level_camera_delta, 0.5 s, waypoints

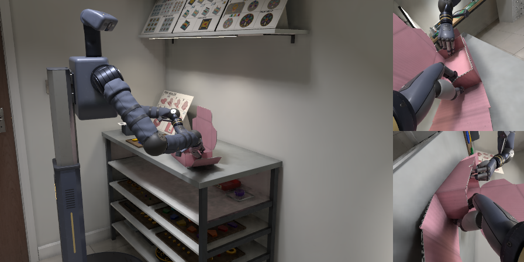R 28 586 1777, 49 83 28, -41 -6 91, 0, tips 14 40 124, 23 52 125, 6 53 124, -10 43 56, -22 42 51. L -88 576 1971, 2 98 -18, -50 17 85, 0, tips 16 -40 124, 24 -53 125, 6 -54 126, -10 -43 56, -22 -42 50. Base. Camera 1457, 0 23 97, 100 0 0

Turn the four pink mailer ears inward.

R501503499498500501501t500498500i500502500m500502500r500500500l500500500 L501508502500500502501t501489496i498507497m500508496r500500500l501501500 B500500500
